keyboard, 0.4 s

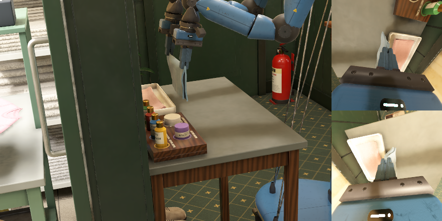R -22 483 1934, -19 98 -5, 95 20 23, 4. L 29 480 1723, -20 98 -5, -95 -20 -23, 4. Base. Camera 649, -3 35 94, 100 7 0

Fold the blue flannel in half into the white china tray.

R> x4 L> x4
